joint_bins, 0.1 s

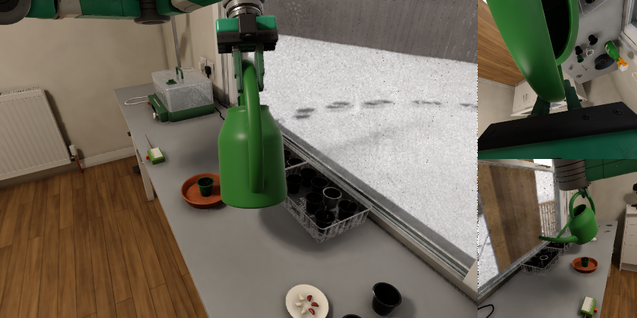R joints -27 80 80 104 -105 -72 38, 398 -319 1190, -23 -56 -80, 92 -39 1, 26. Torso joints 440. Camera 142 -794 1375, 36 76 -54, 89 -45 -3

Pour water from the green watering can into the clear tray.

131 126 132 130 134 130 124 0 128
